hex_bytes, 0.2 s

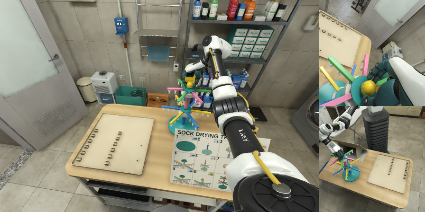R 166 425 651, 0 100 0, -92 0 38, 33, tips 14 23 124, 24 70 126, 6 71 125, -10 40 66, -21 39 60. Base. Head -30 42. Camera 790, 0 67 74, 100 0 0

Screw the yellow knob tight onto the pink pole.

800800800800800800BE281084B8008007B38008007C4800800800800800800800800800800800800
